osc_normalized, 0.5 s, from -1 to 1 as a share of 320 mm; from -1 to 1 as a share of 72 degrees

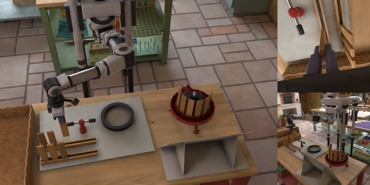R 737 -250 235, 1 0 -100, 100 3 1, 9. Base. Camera 1698 -50 1439, -66 11 -74, 16 99 0

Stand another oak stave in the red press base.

[-0.055, 0.389, 0.147, 0.007, 0.002, 0.054, 1.00, 0.000, 0.000, 0.000]
